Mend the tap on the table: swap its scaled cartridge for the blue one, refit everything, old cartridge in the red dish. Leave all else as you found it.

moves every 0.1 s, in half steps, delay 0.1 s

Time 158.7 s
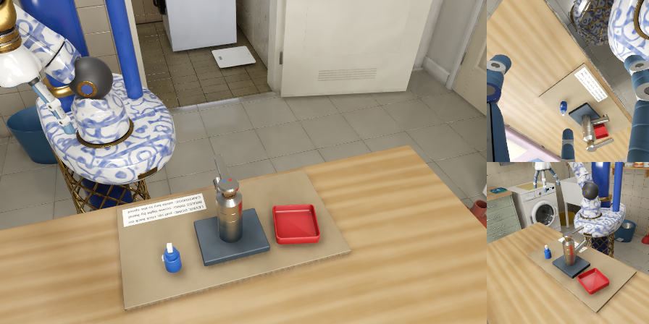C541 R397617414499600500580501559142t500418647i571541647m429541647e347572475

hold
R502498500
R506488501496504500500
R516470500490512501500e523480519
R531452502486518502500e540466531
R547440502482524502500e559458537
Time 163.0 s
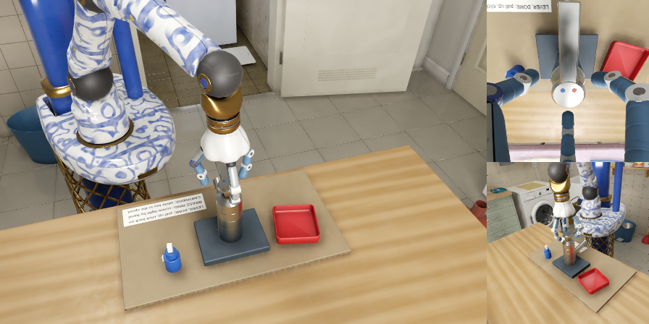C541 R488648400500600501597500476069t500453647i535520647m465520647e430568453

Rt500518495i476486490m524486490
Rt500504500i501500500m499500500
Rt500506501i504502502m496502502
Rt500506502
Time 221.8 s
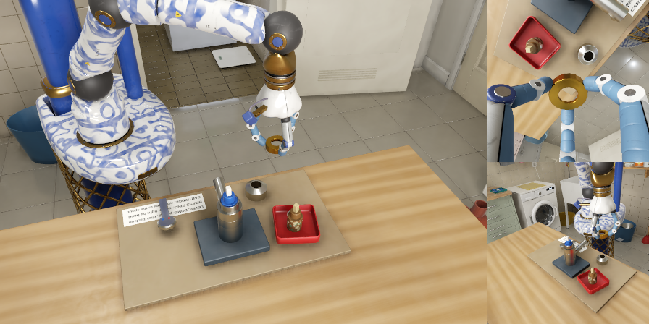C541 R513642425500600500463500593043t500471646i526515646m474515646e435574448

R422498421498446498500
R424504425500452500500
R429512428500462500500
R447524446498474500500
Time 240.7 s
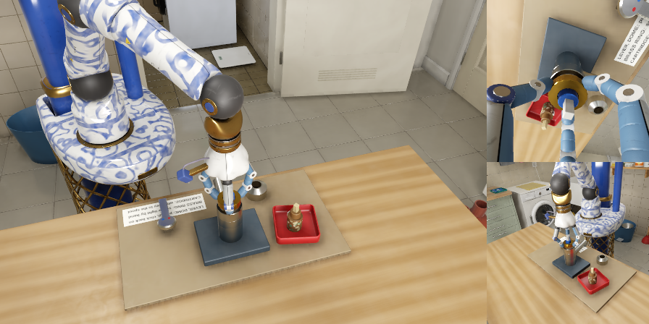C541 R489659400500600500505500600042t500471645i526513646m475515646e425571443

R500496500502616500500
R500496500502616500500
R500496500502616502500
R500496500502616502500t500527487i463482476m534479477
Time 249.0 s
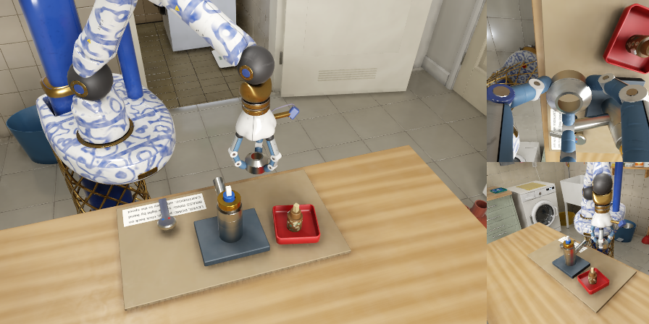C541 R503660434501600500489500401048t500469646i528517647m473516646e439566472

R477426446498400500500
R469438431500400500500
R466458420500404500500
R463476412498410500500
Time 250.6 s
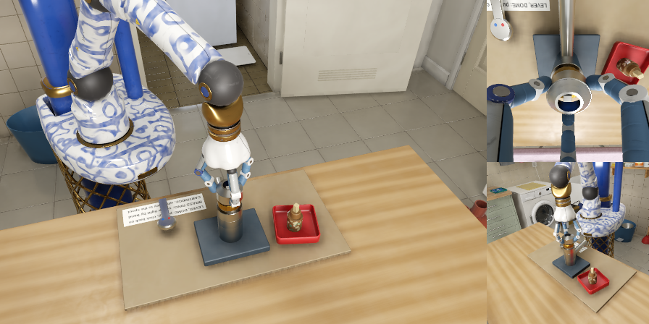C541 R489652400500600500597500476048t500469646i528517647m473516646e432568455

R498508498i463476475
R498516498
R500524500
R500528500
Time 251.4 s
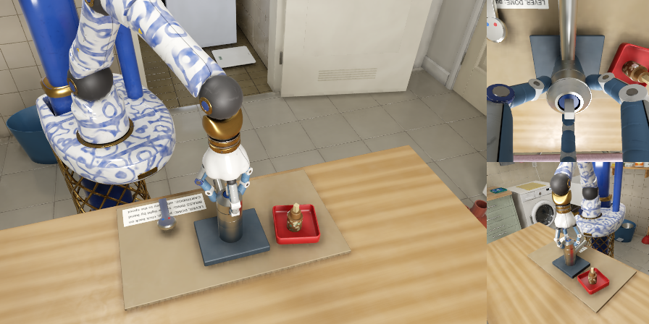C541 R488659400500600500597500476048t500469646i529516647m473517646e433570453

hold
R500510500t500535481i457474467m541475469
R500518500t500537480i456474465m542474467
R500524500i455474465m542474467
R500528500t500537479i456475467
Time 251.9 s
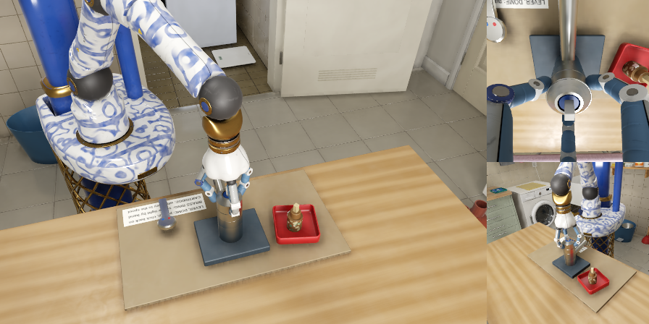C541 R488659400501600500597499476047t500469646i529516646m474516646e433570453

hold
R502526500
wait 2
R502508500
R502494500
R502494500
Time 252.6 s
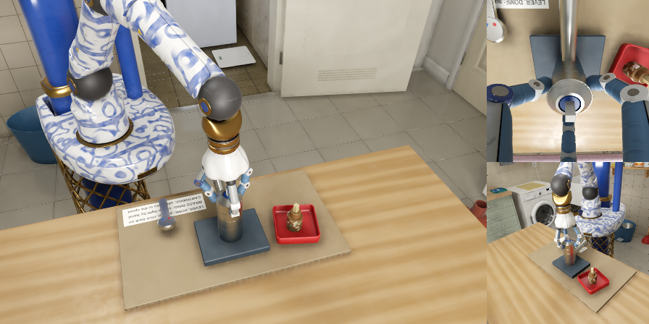C541 R488659400500600500597500476047t500470645i529517646m473517645e433570453

R500494500
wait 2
R500494500500500500500t500520492i474485488m525485488
Rt500501500i499500500m501500500
Rt500499500i501500500m499500500
R500496500t500499500i501501500m499500500e505500507
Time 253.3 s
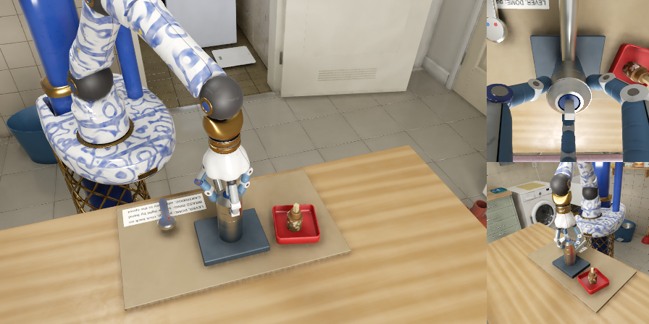C541 R488659400500600500597500476049t500468645i530517646m473517646e433570453

Rt500499499m499500499
R500494502t500499499i501501499m499501499
R500470500t500498500i502501500m498502500
R498442500t500498500
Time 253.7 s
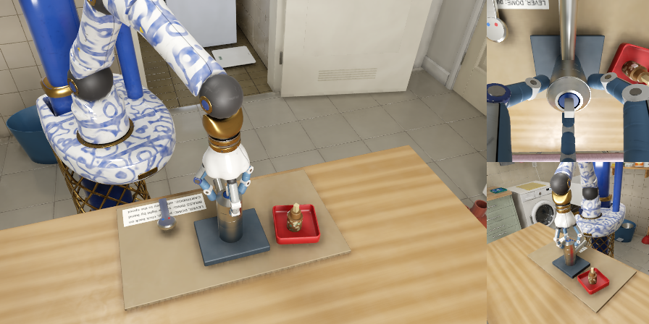C541 R488658400500600500597500476054t500466645i531518646m470518646e434570454

R488424503m498501500
R475420507498500500500t500498501m498500500
R445446515494500499500t500498501m498500500
R418480522494500499500t500498501m498500501
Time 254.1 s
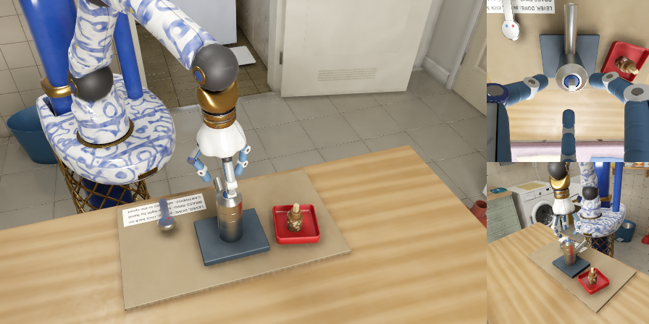C541 R486643401500600499597500476058t500464645i533519647m468519646e429566458

R406502524492500499500
R408518521492500499500t500499500i501500500
R414536521492502499500
R422552520490502499500
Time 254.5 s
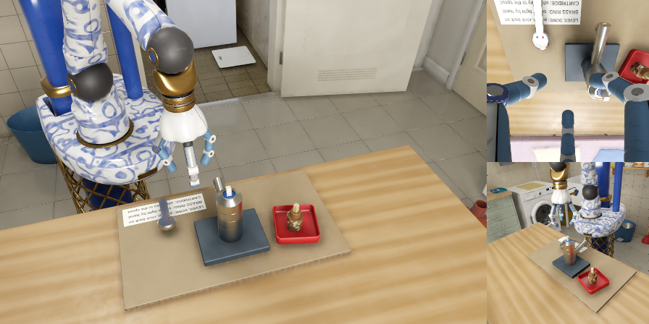C541 R467642406502600493597496476061t500462646i533519647m466519647e415558469

R439568516490500499500
R455582512490500499500
R470592506492500499500
R482592504494500499500
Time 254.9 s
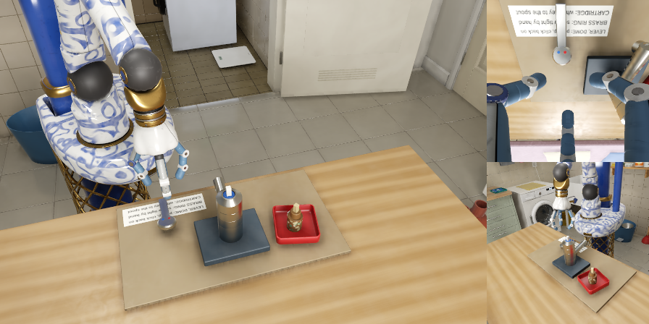C541 R453657409504599486597493476061t500461646i534519647m466519647e409556475

R492578503496502499500
R498558500
R500530500498500500500
hold
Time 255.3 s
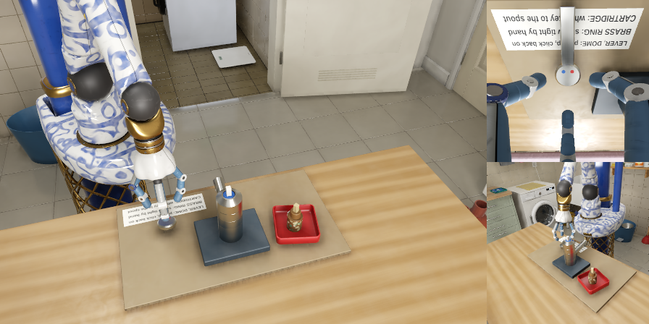C541 R451674410505598482597491476061t500461646i534519647m466519647e414557469

R500500502
hold
R500502498
R501520496
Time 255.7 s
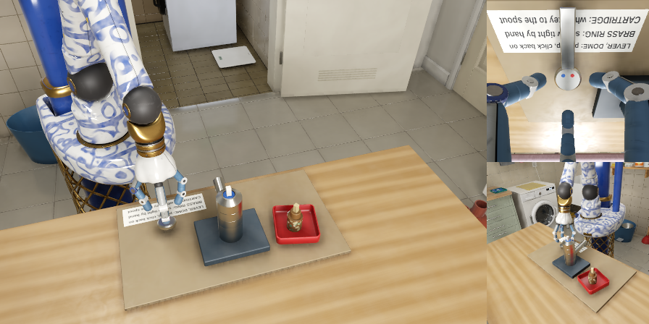C541 R451676410505598482597491476061t500461646i534519647m466519647e414558469

R501538496
R501544494
R501536494
R502520498
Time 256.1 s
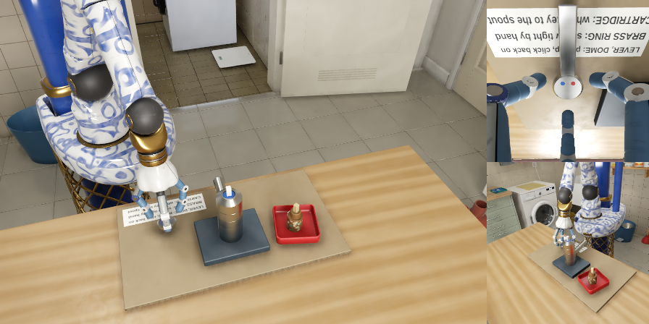C541 R451682409505598482597491476061t500461646i534519647m466519647e418560464

R500506500
hold
hold
Rt500502500i497499500m503498500
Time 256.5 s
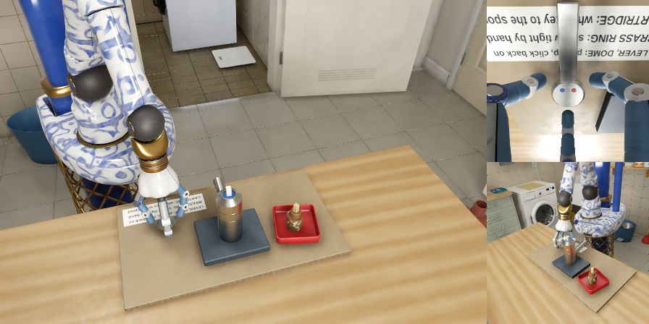C541 R451685408505598482597491476061t500461646i534519647m466519647e419561462

R500500500t500508500i493496500m508496500
Rt500511500i490494500m511494500
Rt500511500i490494500m511494500
Rt500511501i490494500m510494500
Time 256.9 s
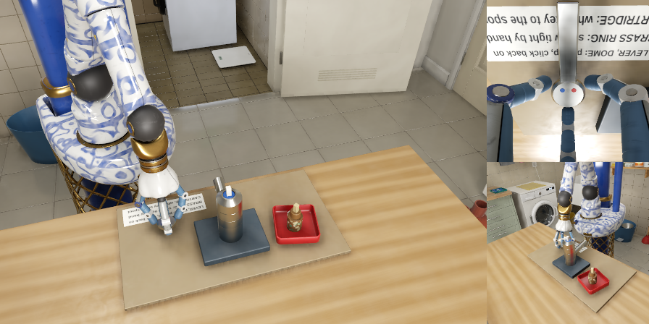C541 R451685408505598482597491476043t500470646i526515647m475515647e420561462

Rt500505498i492496497m509495496
Rt500518491i475486486m525485485
Rt500530482i462478471m538478470
R500494500t500533480i460478468m540477467
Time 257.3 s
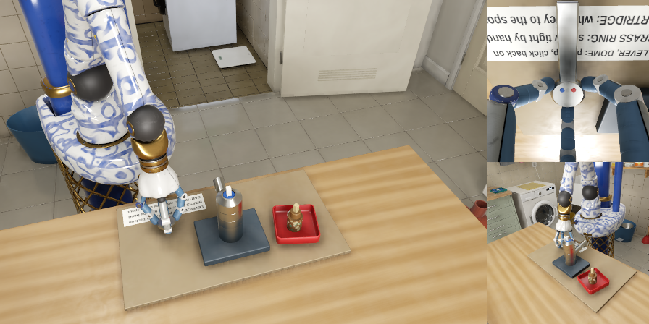C541 R451685408505598482597491476037t500473646i524513647m477513647e420561462

R500472500t500532481m539478468
R500448500m539478469
R500422500502500500500t500530482
R502406500504500500500
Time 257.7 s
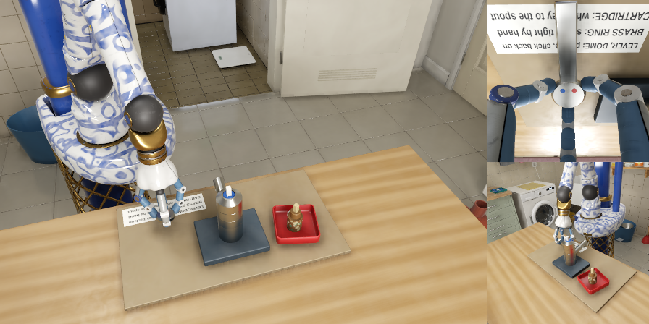C541 R451677408505598482597491476036t500475645i524513646m478513646e417559466

R506402499506500501500
R512402499508500503500
R524404495510500503500
R535410492510502503500
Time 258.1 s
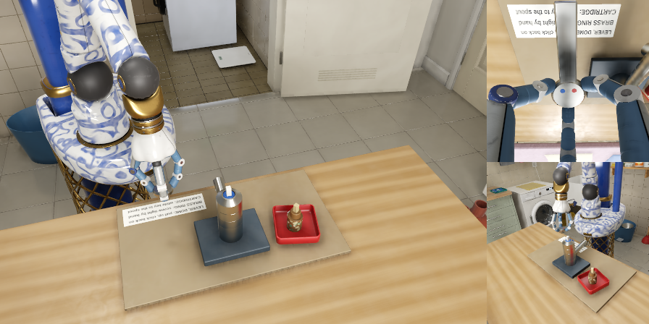C541 R453656408504599487597493476036t500474645i524513646m478513646e409556474

R555424487510502503500
R570438483510500503500
R584458480510500501500
R590474479508502501500
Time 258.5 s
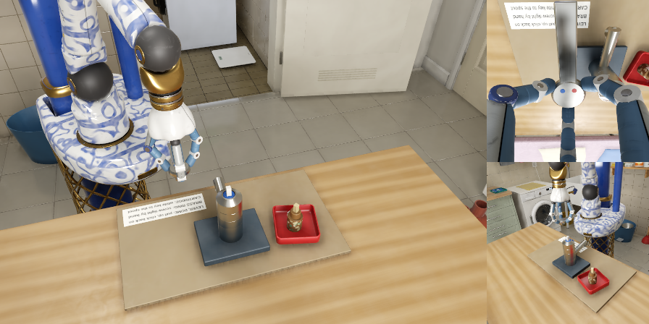C541 R466640405501600494597497474036t500475645i524513646m478513646e413557470

R594488480508502501500
R590500481506500501500
R565516484504500500500
R539526493
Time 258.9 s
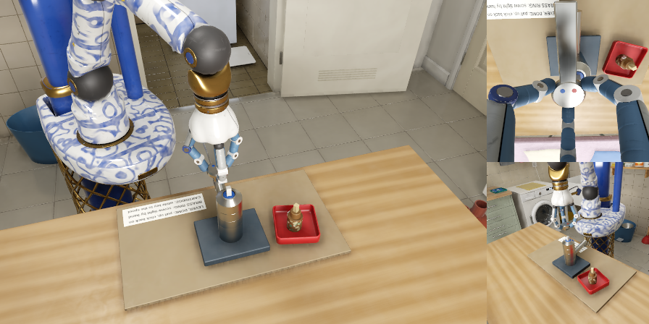C541 R485639401499600500596500473036t500475645i524513646m478513646e427565459

R516518498
R504506500
hold
Rt500530483i459480468
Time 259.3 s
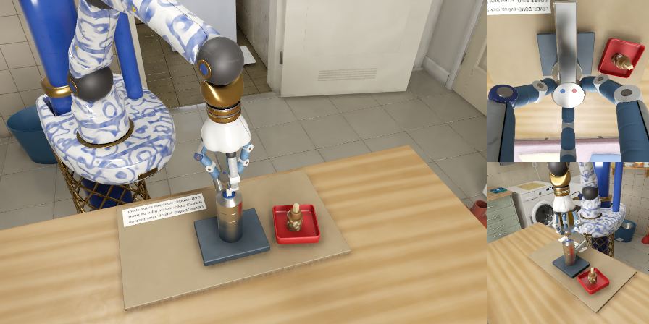C541 R489642400500600500596500473036t500475645i524513646m478513646e431567456

hold
hold
R498502498502504500500
R496506499504508498500
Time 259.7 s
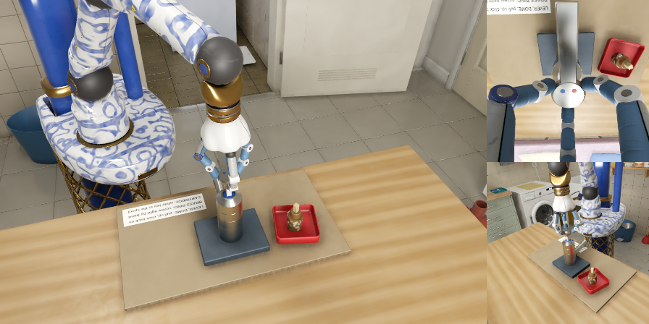C541 R489642400500600500596500473036t500475645i523513646m478513646e431567456

R498514498
R498518500
R500522500
R500520500
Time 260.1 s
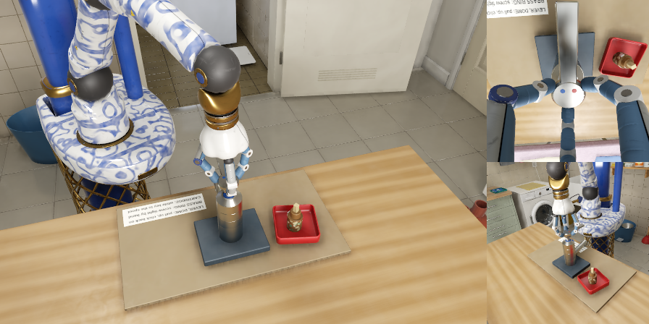C541 R488646400502600501595499470036t500475645i523513646m477513646e431568455

R500512500
hold
hold
R500510500t500532481i457478464m542477465
R500516500i457477463m542476464
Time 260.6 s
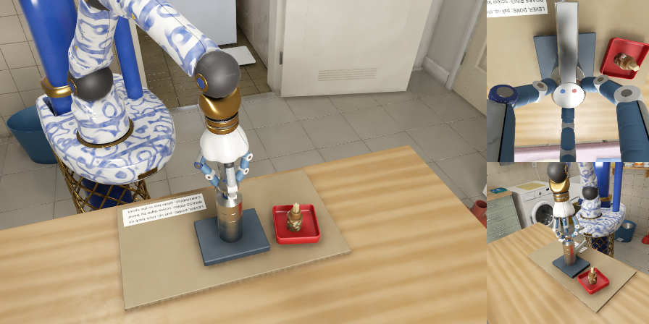C541 R488648400502600501595499470036t500475645i523513646m478513646e431568455

R500524500
R500528500t500532481m542476465
R500526498t500533480i458476465
R500526498
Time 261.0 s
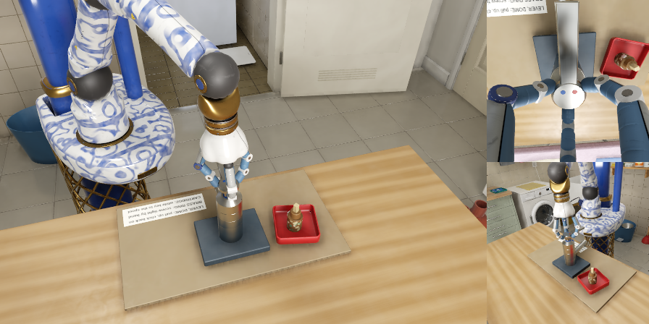C541 R488648400502600500595498470036t500475644i523514645m478513645e431568455

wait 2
R502516500
R502508500
R500500500
R500494500
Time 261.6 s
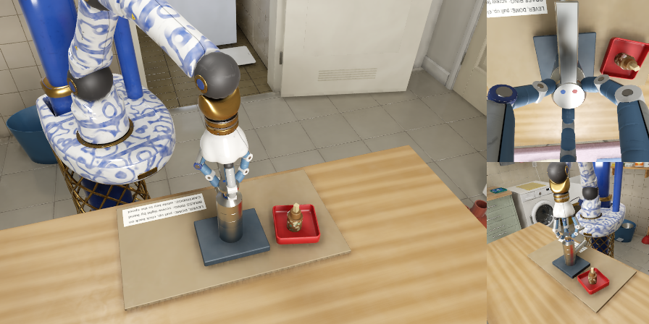C541 R488648400502600501595499469036t500475644i524513645m478513645e431568455

R500494500
R500494500
R500494500502500500500
hold
hold
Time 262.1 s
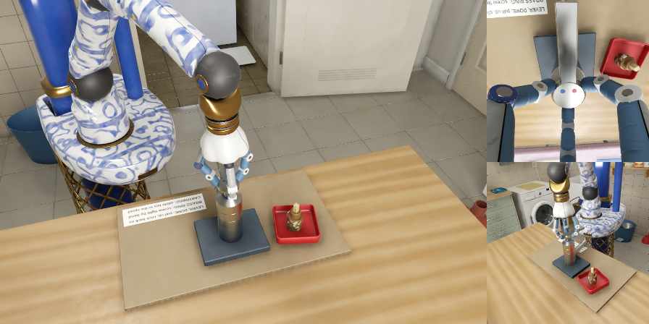C541 R488648400501600501595499469036t500475644i524513646m478513645e431568455

Rt500526487i465481477m534480477
R500494500500498500500t500509497i487493495m513492495
Rt500499500i500500501m500500501
R498496500500500500500i501500500m500501500
R498498500t500499499i501501499m499501499
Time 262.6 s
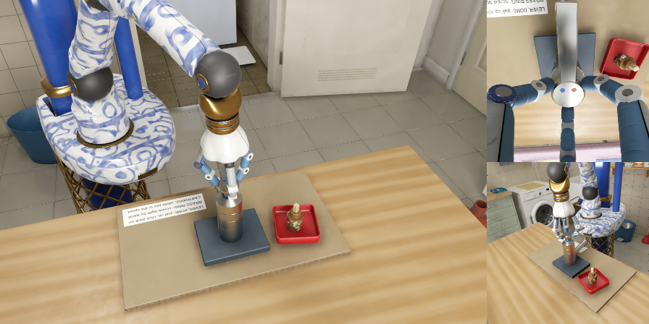C541 R488647400501600501595499470040t500472645i525514647m476514647e431568455

R500494500t500499499i501501499m499501499
R500470500t500494500i505503499m494503499
R498442502t500487501i510506500m489506500
R493422507t500482502i514508501m485508501
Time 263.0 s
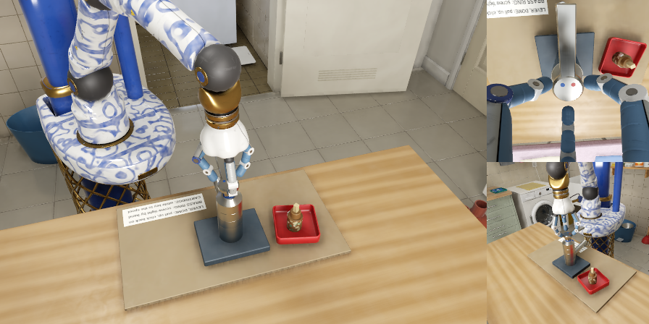C541 R488643400501600501595499470049t500468645i529516646m472516646e431568455

R487414512t500481502i515509501m484509501
R471420528t500482501i515509500m484509500
R457434542498500502500t500489500
R455454544
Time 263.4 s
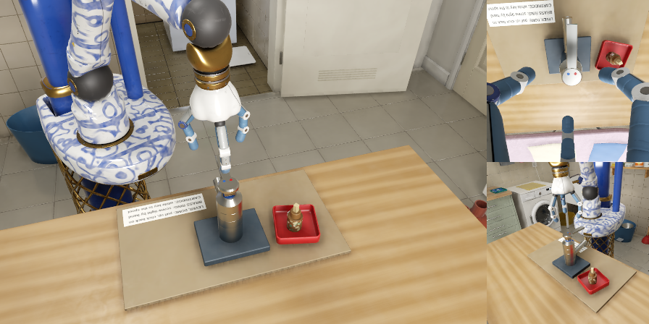C541 R484625404501600501595499469092t500445647i546526647m454527647e427564460

R466472536
R480486519500500502500i501501500
hold
R500500500
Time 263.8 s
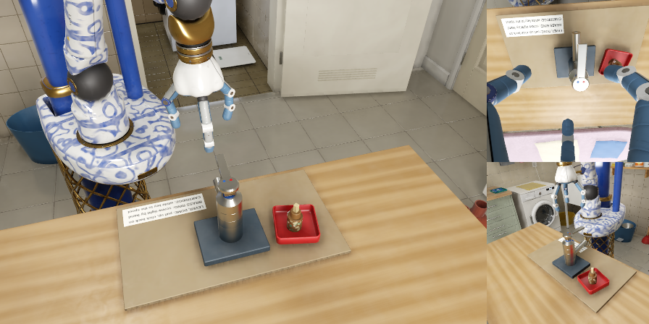C541 R477620411501600500595499470099t500442647i550528647m450529646e419559467

hold
hold
hold
hold
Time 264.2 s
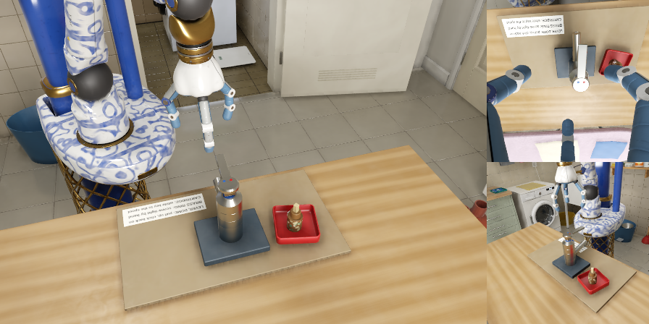C541 R477620411500600500595500470100t500442647i550529647m450529646e419559467

hold
hold
hold
hold
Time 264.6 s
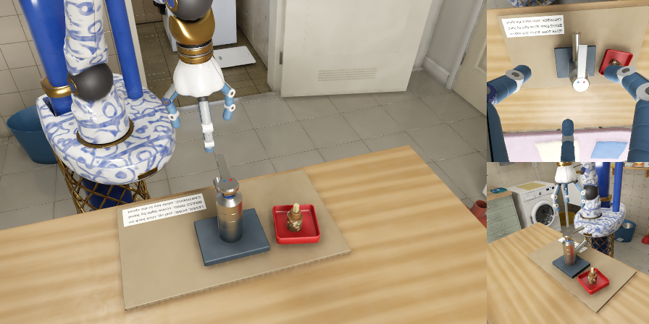C541 R477620411500600500595500469100t500442647i550529647m450529646e419559467

done
